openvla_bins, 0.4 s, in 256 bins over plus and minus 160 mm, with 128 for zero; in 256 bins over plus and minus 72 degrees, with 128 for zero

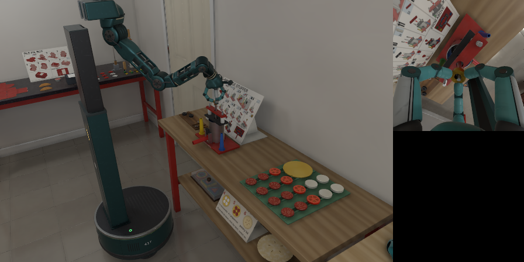R 105 -157 1713, 9 88 47, -80 34 -49, 24, tips 0 -22 134, 18 11 135, -16 9 136. Base. Camera 906, -5 -89 -46

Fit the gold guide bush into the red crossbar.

129 141 135 128 128 128 16 128 129 128 128 128 128 128 128 128 128 128 128
